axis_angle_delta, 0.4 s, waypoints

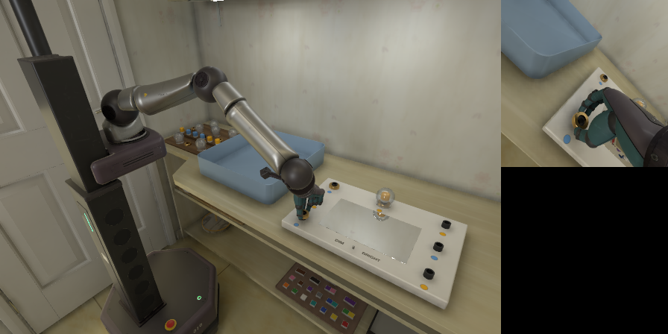R 281 -580 56, 0 0 -100, 98 19 0, 29, tips 16 24 124, 24 68 125, 6 68 125, -10 43 56, -22 42 51. Base. Camera -314 -907 606, 64 58 -49, 65 -76 -5

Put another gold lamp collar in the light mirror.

position: 0.0 0.0 -1.1; gripper: 1.5; thumb: 0.2 1.7 -0.4; index: -0.1 -0.9 -0.2; middle: 0.0 -0.7 -0.2; ring: 0.0 -0.1 0.0; little: 0.0 0.0 0.0
base: 0.0 0.0 0.0
